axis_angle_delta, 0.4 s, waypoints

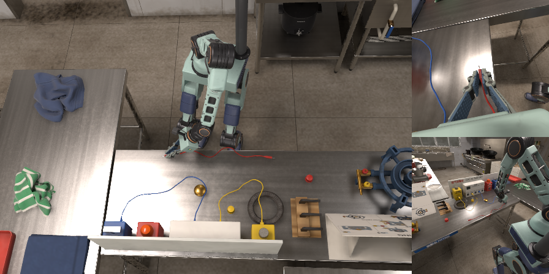R 472 -45 36, 31 -60 -74, -89 -45 -1, 9. Base. Camera 1092 478 1758, -39 -20 -90, -32 94 -7

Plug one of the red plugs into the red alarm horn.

position: 3.9 0.5 6.2; rotation: 0.13 0.09 0.99 17.2; gripper: 0.0
base: 0.0 0.0 0.0
